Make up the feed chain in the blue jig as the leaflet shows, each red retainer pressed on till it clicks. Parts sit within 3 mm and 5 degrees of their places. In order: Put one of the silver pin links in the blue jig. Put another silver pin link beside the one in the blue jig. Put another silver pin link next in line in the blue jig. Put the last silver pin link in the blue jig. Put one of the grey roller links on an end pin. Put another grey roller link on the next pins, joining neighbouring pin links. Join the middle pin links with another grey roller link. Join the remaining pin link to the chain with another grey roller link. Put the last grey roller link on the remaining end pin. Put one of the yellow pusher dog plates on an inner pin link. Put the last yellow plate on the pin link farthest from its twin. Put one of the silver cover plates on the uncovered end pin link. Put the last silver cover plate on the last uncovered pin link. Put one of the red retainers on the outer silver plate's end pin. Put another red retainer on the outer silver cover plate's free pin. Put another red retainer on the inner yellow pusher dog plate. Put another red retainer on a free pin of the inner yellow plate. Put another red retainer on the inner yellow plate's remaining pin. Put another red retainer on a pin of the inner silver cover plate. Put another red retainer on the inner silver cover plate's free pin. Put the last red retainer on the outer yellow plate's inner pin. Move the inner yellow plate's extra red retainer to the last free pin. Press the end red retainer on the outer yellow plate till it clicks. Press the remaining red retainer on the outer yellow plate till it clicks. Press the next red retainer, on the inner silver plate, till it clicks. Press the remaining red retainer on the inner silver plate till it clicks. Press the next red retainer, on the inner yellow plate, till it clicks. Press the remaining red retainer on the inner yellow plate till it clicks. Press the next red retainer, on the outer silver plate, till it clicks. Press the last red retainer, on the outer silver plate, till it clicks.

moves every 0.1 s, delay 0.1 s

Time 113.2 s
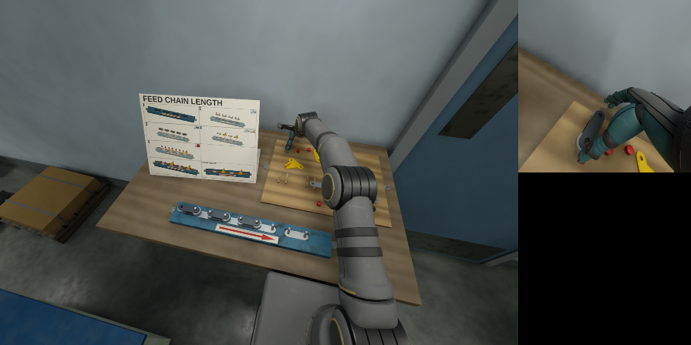C550 R533648418476597508533500594081t512490603i520589604m505589606e544586312 E513550

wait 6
R500500499
hold
hold
R501499499
hold
hold
hold
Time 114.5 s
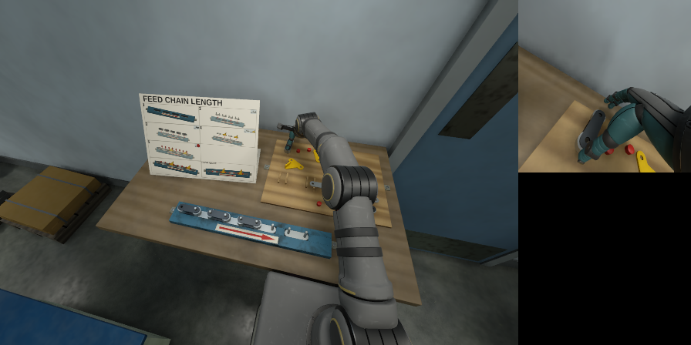C550 R533648418476597508533500594081t512490603i520589604m505589606e544586312 E513550

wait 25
R501502500
R500506499
R500511499501499501500
R500514498
R501514499
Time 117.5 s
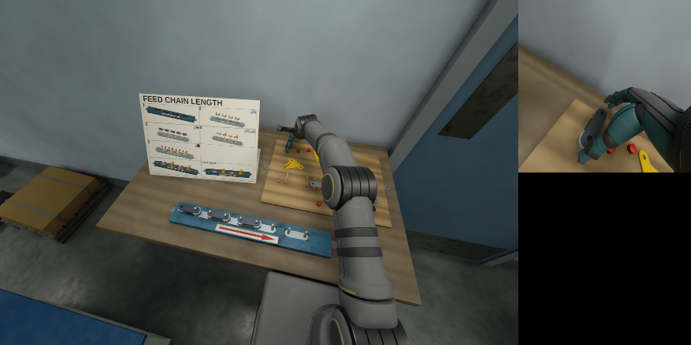C550 R533650418475597509533500594081t512490603i520589604m505589606e544586312 E513550

R500511499500500500500t500507501i500493501m500498499
Rt500509501i500491501m500492499
R500503500i500492501m500489500
R501501500t500502500i500498500m500499500
Rt500507501i500495501m500501500
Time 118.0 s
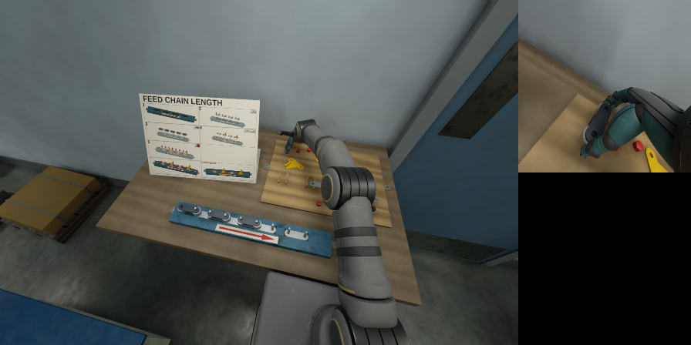C550 R533654418475596509533500594074t512496604i520583605m505582605e545587313 E513550

Rt500513502i500493502m501499501
Rt500516502i499491502m500495501
hold
Rt501515501i499489501m500494500
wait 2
Rt501516501
hold
R500498497500499500500
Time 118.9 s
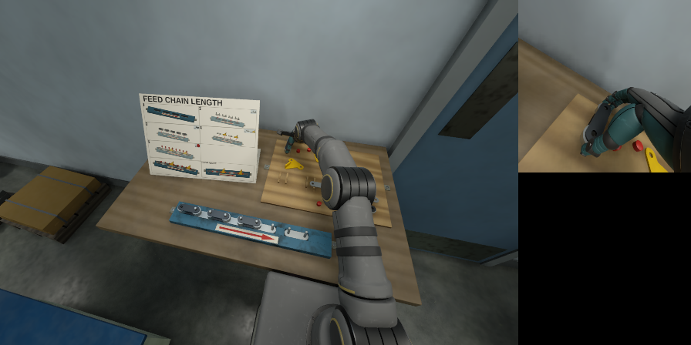C550 R533654418475596509533500594072t513497604i520583605m505582606e545587313 E513550

R499493493500496500500
R498484483500492500500
R496472472501486500500
R495465458500480501500
R493464447500474501500
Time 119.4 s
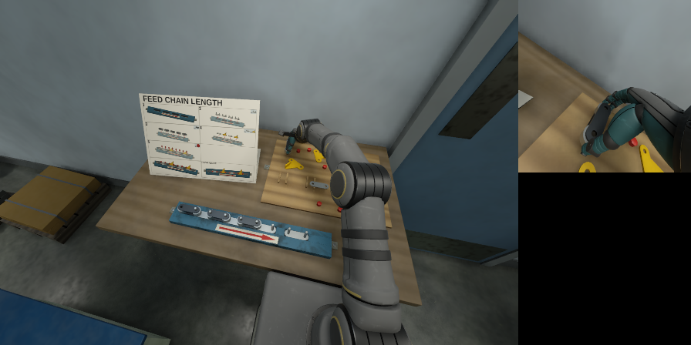C550 R530651411475597506523500597072t512498605i521583605m505581606e545583309 E513550

R491471440500470500500
R489480437500468500500
R489489435500467500500
R489494435499467500500e544490468
R489497435499467500500e542496470
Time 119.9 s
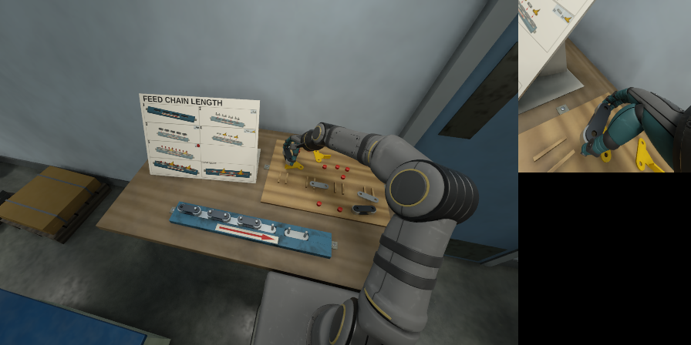C550 R527640383475597494476499597072t512498604i521583605m505581606e566564292 E513550

R489498435499467501500e538499472
R489498435499467501500t502515501i498488501m501496500
R489498435499467501500
R489498436499467501500
R489498436499467501500
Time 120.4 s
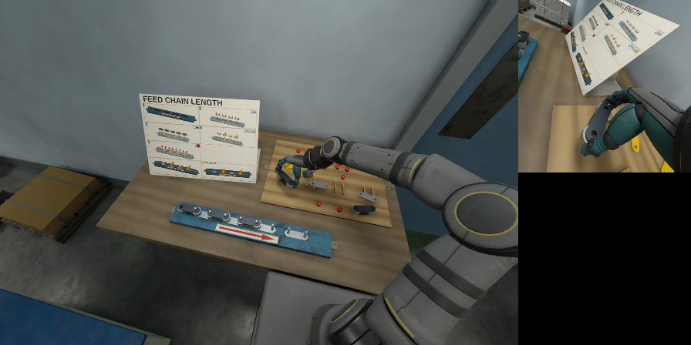C550 R523640359480597484438500578072t513498604i520583605m505581606e577563282 E513550

R489498435499467501500
R489498435499467500500
R490499439499469500500
R491499445499472501500
R493499456499477501500
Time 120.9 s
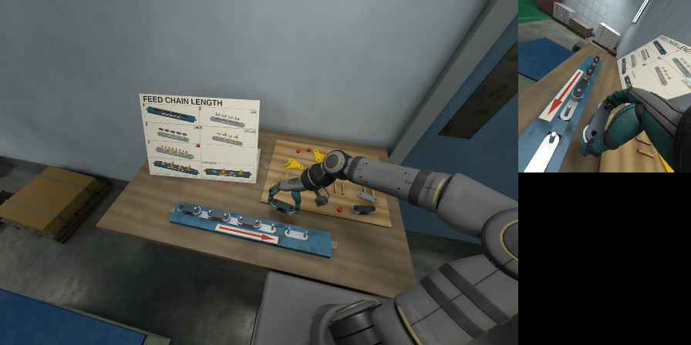C550 R518640332489597476409500543072t513498605i520583605m505581606e585564273 E513550

R495498468499484501500
R497498481499490500500
hold
R500499497
hold
